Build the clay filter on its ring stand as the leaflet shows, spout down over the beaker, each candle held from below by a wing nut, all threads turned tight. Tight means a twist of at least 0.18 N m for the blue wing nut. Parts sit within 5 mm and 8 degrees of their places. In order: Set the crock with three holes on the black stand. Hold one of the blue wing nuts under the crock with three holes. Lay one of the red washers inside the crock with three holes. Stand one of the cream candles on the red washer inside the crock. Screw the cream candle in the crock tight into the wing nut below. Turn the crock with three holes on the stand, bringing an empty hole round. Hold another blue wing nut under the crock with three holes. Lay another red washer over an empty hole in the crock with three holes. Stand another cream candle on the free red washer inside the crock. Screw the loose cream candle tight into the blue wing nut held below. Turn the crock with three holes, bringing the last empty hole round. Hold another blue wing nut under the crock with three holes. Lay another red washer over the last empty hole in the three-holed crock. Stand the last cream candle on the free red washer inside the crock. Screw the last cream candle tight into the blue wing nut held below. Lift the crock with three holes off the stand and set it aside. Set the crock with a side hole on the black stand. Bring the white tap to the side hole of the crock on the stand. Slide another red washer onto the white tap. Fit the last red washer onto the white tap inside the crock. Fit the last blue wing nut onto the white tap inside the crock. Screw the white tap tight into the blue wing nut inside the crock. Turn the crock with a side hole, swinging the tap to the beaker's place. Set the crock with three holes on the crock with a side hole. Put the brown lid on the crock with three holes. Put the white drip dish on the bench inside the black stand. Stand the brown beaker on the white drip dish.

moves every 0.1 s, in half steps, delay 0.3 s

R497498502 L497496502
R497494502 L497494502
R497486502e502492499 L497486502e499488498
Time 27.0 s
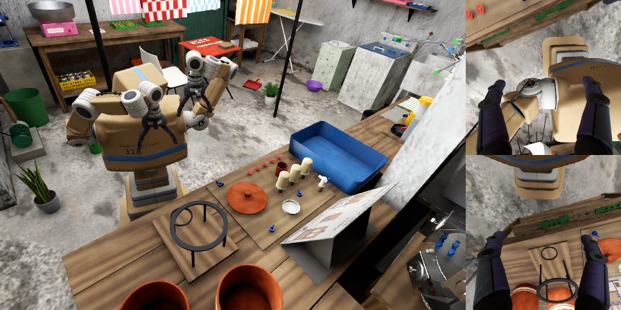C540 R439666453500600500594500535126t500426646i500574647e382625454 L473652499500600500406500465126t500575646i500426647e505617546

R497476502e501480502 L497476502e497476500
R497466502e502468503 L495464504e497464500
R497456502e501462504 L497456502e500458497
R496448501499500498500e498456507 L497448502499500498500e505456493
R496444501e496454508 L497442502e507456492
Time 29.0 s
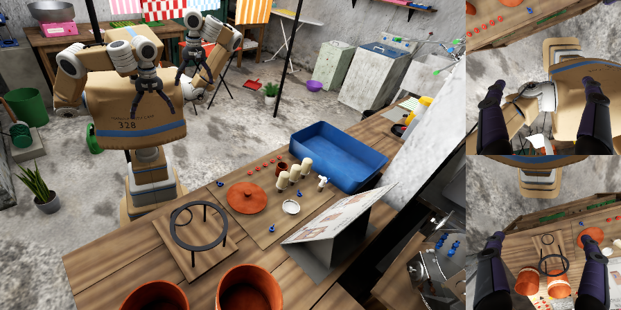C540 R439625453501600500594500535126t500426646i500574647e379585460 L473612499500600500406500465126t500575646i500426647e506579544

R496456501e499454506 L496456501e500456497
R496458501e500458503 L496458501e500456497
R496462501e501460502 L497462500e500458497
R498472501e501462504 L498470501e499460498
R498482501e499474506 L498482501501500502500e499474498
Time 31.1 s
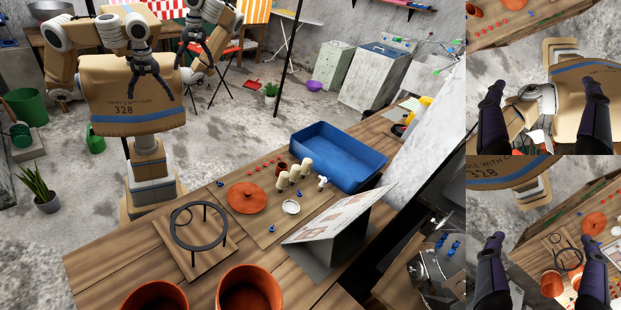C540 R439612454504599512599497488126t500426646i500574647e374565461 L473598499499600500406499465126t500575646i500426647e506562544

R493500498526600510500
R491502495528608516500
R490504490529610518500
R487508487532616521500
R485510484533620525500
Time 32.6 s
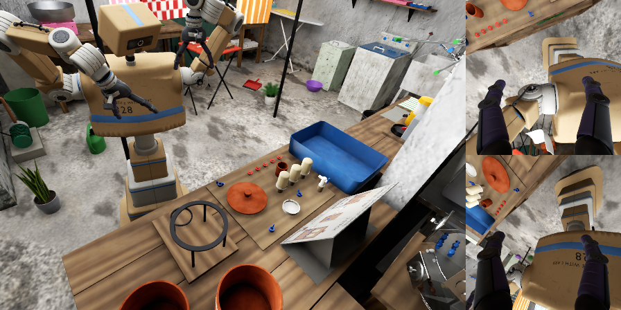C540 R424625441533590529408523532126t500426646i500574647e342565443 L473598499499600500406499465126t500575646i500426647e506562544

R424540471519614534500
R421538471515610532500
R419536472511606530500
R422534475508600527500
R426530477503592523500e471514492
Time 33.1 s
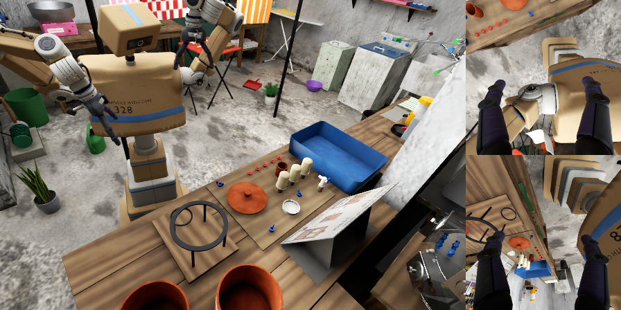C540 R404638431527595513493488599126t500426646i500574647e329568440 L473598499499600500406499465126t500575646i500426647e506562544

R426526477500586520500e474514493
R428522480498578517500e475514494
R436516484496568514500e479510496
R442514485494562512500e482510496
R449512487495554509500e486508498
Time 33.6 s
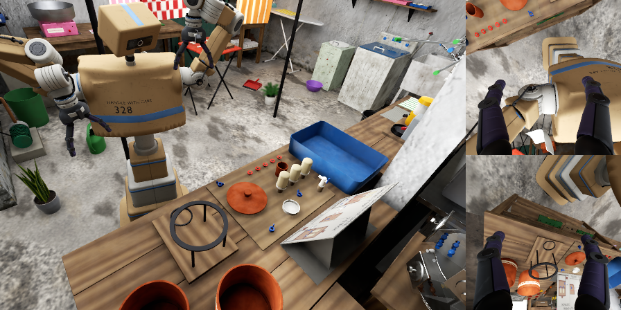C540 R384646424515599499567491574126t500426646i500574647e320572439 L473598499499600500406499465126t500575646i500426647e506562544

R456508489495544507500e489508499
R465504492495534507500e493506498
R475504494497524505500
R483502498497516502500
R490500500498508501500
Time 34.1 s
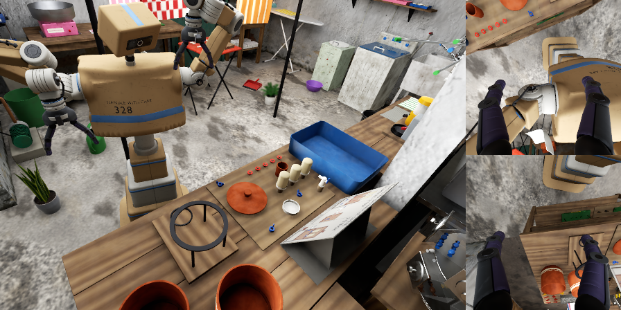C540 R373649420507599491591498542126t500426646i500574647e315575438 L472598499500600500406500465126t500575646i500426647e506562544

hold
hold
hold
hold
hold
R499496506
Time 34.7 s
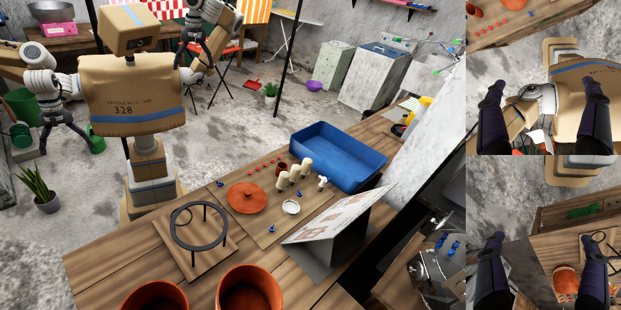C540 R371649420504599489594500535126t500426646i500574647e314575438 L473598499500600500406500465126t500575646i500426647e506562544

hold
R500496503
hold
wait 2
L500496503500498500500
L502494506498494504500
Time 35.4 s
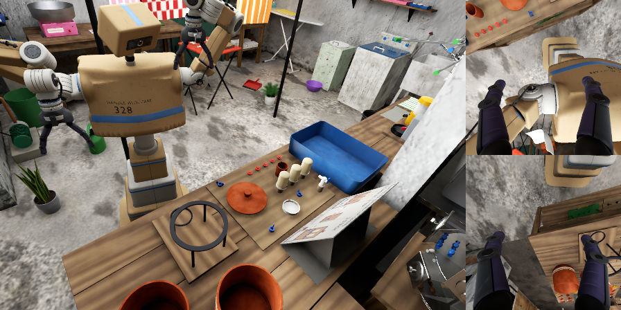C540 R371649420504599489594500535126t500426646i500574647e314575438 L473598499500600500406500465126t500575646i500426647e506562544

L506490511496488508500
L511486514496482514500e514514527
L515482516493476521500e518520539
L518478519491470527500e526530546
L523476523490466533500e534540550
L527472525489462541500e539550556
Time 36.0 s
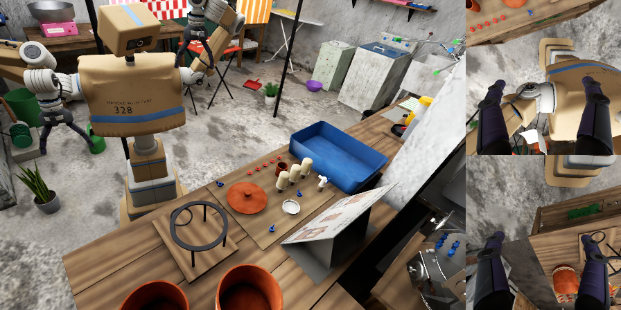C540 R371649420505599489594500535126t500426646i500574647e314575438 L474595500490599496412489453126t500575646i500426647e509566549

L531470524491462550500e543562555
L534470524492464557500e547574552
L539470520493466562500e549584543
L542470515495470568500e552594530
L547470508500476574500e558606515
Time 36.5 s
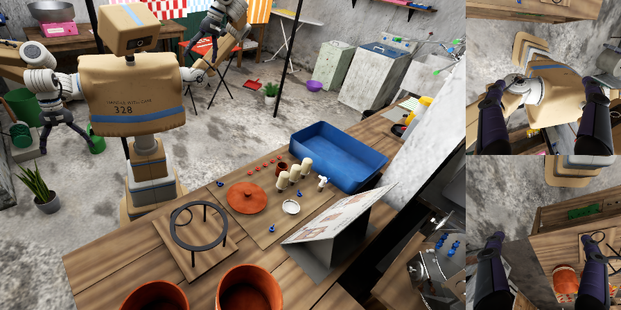C540 R371649420505599489594500535126t500426646i500574647e314575438 L481588506455587479444454431126t500575646i500426647e520581564

L550474499505484577500e556610497
L550478486509494577500e553608473
L545480470517502576500e554604449
L530484451525510570500e547590424
R496498501 L513486429532518564500
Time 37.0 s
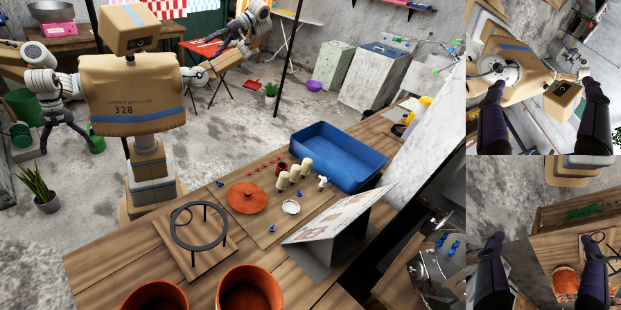C540 R371649420504599489594500535126t500426646i500574647e314575438 L492581506418547468493435424126t500575646i500426647e534608565

L491488405546524555500
L473496379560522544500
L457512358573512531500
L446532351580502518500
L435554353585496507500
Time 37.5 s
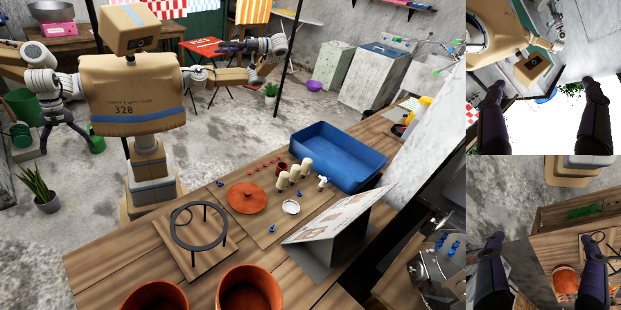C540 R371649420504599489594500535126t500426646i500574647e314575438 L496577485401498489511472405126t500575646i500426647e544625539

L425576360585492494500
L422596373583486483500
L425612389580482472500
L438624409574476462500
L459632428570472453500e470436450
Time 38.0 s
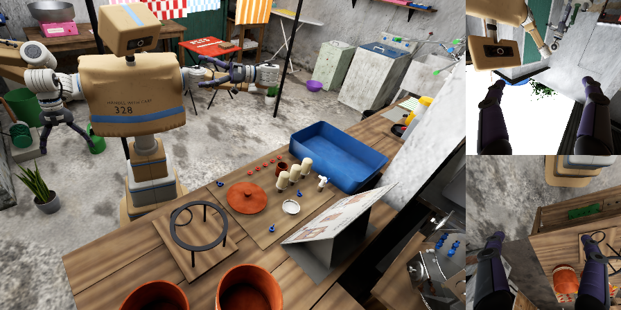C540 R371649420504599489594500535126t500426646i500574647e314575439 L480590450401501488512538408126t500575646i500426647e542619515

L485634446563468448500e464432457
L513630462557464443500e460432463
L540618476550462440500e457432468
L563598489543460438500e456434473
L583580498537458437500e454436478
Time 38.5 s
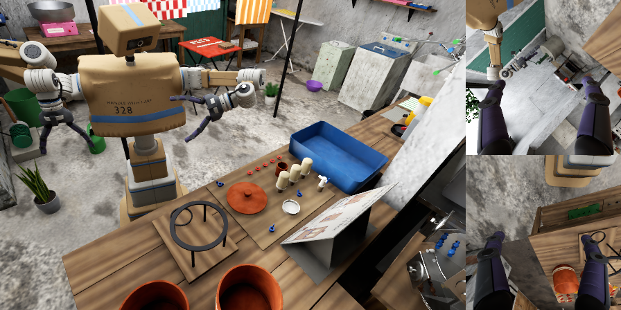C540 R371649420504599489594500535126t500426646i500574647e314575439 L470626429414547481550573454126t500574646i500426647e533604501

L596560508530460441500e455442482
L601540515525462445500e456446489
L600520520520464448500e458452492
L595504524516466452500e462458494
L584496526512470460500e468466495
